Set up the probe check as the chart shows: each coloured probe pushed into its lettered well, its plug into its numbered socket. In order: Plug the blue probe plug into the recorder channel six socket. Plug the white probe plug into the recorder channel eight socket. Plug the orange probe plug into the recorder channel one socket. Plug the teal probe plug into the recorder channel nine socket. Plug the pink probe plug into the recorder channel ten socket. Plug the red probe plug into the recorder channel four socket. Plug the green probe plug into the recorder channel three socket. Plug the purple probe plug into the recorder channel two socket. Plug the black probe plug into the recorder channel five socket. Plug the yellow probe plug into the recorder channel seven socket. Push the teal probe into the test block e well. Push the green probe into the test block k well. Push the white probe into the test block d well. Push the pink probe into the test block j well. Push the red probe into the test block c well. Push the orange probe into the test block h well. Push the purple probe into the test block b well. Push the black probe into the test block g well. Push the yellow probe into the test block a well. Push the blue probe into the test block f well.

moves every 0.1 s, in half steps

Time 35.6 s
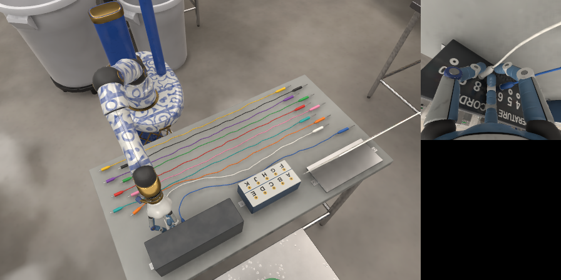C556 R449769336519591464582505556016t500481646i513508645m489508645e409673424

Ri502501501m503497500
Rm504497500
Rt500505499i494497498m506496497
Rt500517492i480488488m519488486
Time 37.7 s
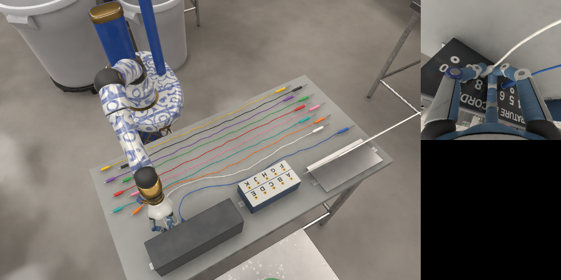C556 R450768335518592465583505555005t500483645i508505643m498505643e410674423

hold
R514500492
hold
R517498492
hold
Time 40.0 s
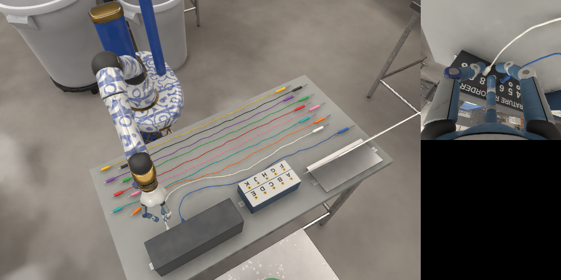C556 R443760343514592465591502541022t500480646i516510646m484510646e409664432

R470488517518554499500
R468494516518556499500m497501500
R468496516518556502500
R468498516520556501500
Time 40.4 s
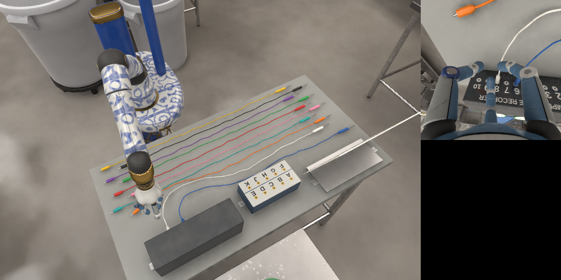C556 R437759347502596474600498502029t500477647i519511646m480511647e414663433

R467498514520556501500
R463498516518556499500
R463496518517554501500
R457498521517554501500
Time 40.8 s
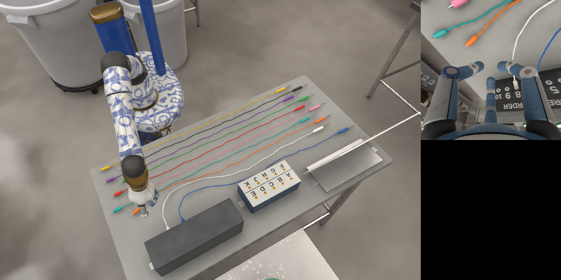C556 R428758352495599489591500458029t500477647i519511646m480511646e416664432

R454498521520554501500
R451498521520556501500
R453500519517554501500
R461506514514546501500
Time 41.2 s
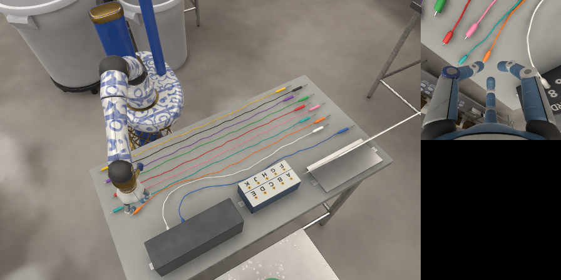C556 R418758357494600504567507427029t500477647i519511646m480511646e415666430

R469514507513536499500
R477526496507520499500
R481534491
R490524493
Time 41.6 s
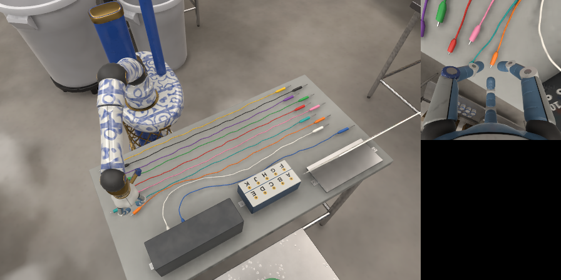C556 R413764356495599509558510419029t500477647i519511646m480511646e413671426

R497508497
hold
hold
R506510500500490500500
R510520502500478500500
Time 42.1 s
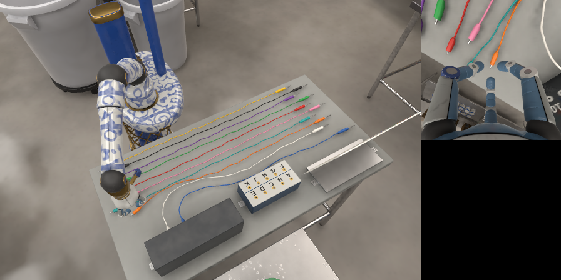C556 R414765356495599509560510421029t500477647i519511646m480511646e413671425

R514530503500468500500
R514532503500464500500
R511532503500470500500
R508530503500478500500
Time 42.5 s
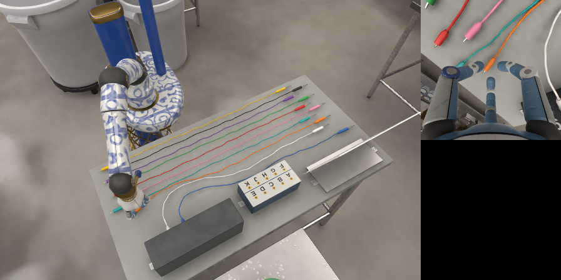C556 R416771356493599508576510436029t500477647i519511646m480511646e414673424

R504532502
R501532501500496500500t500502500i499499500m502499500
R500524500t500504499i495497498m505497498
R500516500t500502500i499499500m502499500
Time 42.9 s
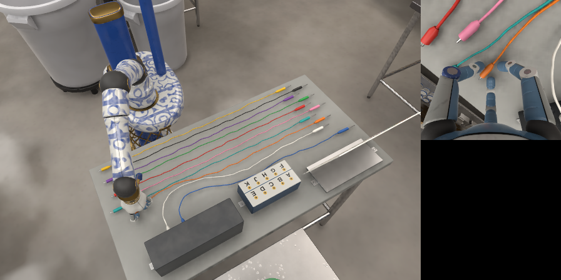C556 R417778356492599508580511440026t500479646i518510646m482511646e414675422

R499508501t500504500i497498500m504498500
R499506501t500504500i498499501
Rt500504500i497499501
Rt500504500i497498501m502498501
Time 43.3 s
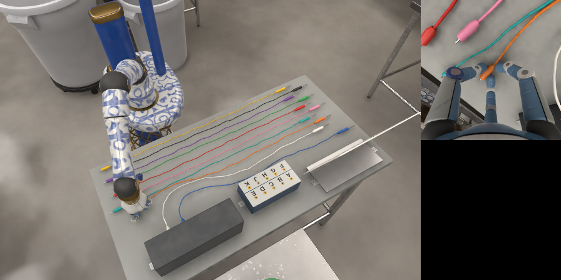C556 R417778357493599507580510440019t500483646i515509646m485509646e414676422

R499506501t500504501i497498501m502499501
Rt500499500i496498500m503498501
Rt500506497i493496496m507496497
Rt500517491i481489488m519489489
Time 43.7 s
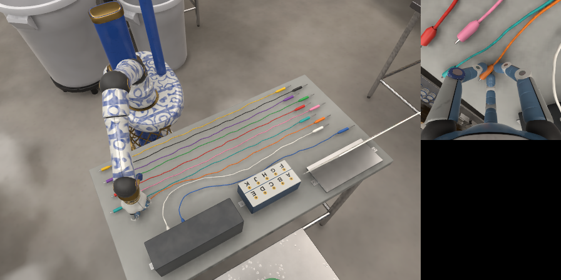C556 R417778357493599507580510440015t500484647i513507647m487508646e414676422

Rt500526485i472484478m527484479
Rt500526485i474483479m526484479
Rm522484481
Ri477483481
